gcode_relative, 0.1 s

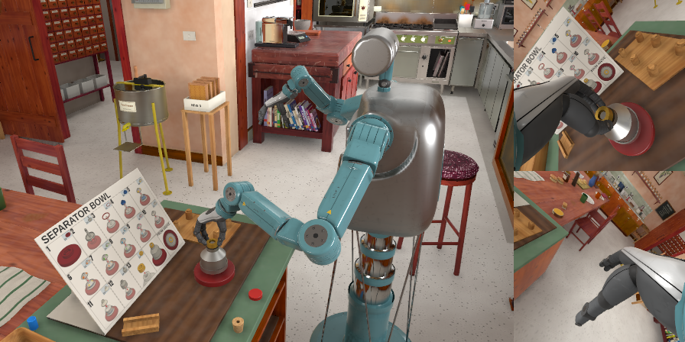R 486 -219 1130, 0 0 -100, 100 0 0, 96, tips 15 -12 123, 21 106 124, 4 106 125. L 467 372 938, -1 1 -100, -100 -3 1, 28, tips 16 -24 124, 21 -67 125, 4 -67 125. Base. Camera -87 1302 1697, 36 -83 -44, -92 -39 -1

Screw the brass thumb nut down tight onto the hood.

T2 G91 G1 X-0.4 Y-0.5 Z-0.2 A0.2 B-0.1 C-10.9 S13.1
